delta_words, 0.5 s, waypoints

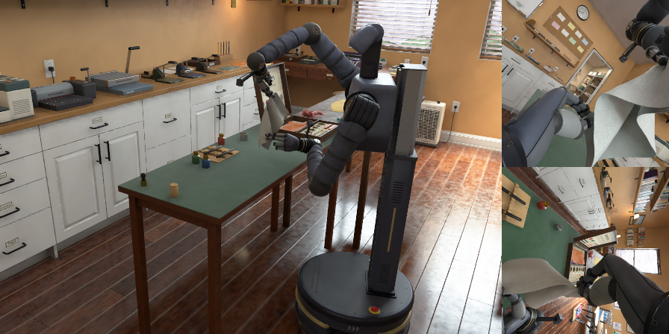R 99 422 1935, 61 77 21, -34 2 94, 0, tips 14 38 124, 24 47 125, 7 49 126, -10 42 56, -22 42 51. L 92 594 1868, -98 0 20, 19 40 90, 0, tips 16 -42 123, 22 -56 125, 8 -53 124, -10 -43 56, -22 -42 51. Base. Camera 1510, 1 37 93, 100 -3 0

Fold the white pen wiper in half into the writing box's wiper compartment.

R left 12 down 9 away 7 tipnear 4 ccw 13t504528487i495486493m497484490r500500500l501499500 L left 12 up 3 near 13 tipnear 7 cw 8 tipright 2 open 1t502476489i498514495m498511494r500500499l500500500 B500500500
